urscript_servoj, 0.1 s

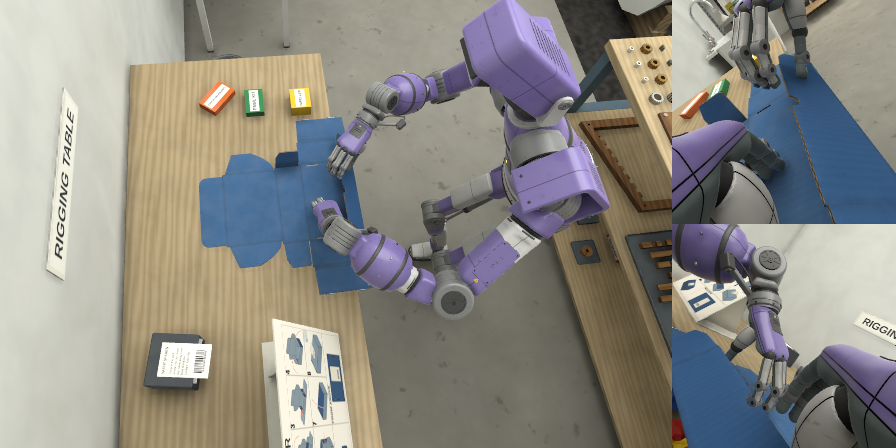R joints 34 27 -15 126 51 -55 -16, 472 -55 924, 34 38 -86, 58 63 51, 42, tips 16 18 125, 21 75 125, 4 75 125, -12 76 122. L joints 72 32 -43 89 78 -76 -44, 525 85 876, 2 -2 -100, -18 98 -3, 94, tips 16 8 124, 21 -101 125, 2 -102 125, -12 -102 122. Torso joints 424. Base. Camera 647 596 2108, -10 -38 -92, -99 12 6
servoj([0.5864, 0.4742, -0.2623, 2.1907, 0.8907, -0.9654, -0.2817]) # right
rq_move(145) # right
set_thumb([0.016, 0.018, 0.125]) # right
set_index([0.021, 0.075, 0.125]) # right
set_middle([0.004, 0.075, 0.125]) # right
set_ring([-0.012, 0.076, 0.122]) # right
servoj([1.2606, 0.5653, -0.7509, 1.5568, 1.3599, -1.3313, -0.7617]) # left
rq_move(5) # left
set_thumb([0.016, 0.008, 0.124]) # left
set_index([0.021, -0.101, 0.125]) # left
set_middle([0.002, -0.102, 0.125]) # left
set_ring([-0.012, -0.102, 0.122]) # left
set_torso([0.424])
set_base([0.000, 0.000, 0.0000])

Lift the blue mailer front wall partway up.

servoj([0.4491, 0.5274, -0.1961, 2.2631, 0.9718, -0.8385, -0.3540]) # right
rq_move(162) # right
set_thumb([0.013, 0.025, 0.124]) # right
set_middle([0.004, 0.074, 0.125]) # right
set_ring([-0.012, 0.075, 0.122]) # right
servoj([1.2525, 0.5589, -0.7636, 1.5396, 1.3531, -1.3317, -0.7743]) # left
rq_move(44) # left
set_thumb([0.014, 0.004, 0.125]) # left
set_middle([0.005, -0.102, 0.126]) # left
set_ring([-0.012, -0.101, 0.122]) # left
set_base([0.000, 0.000, -0.0002])
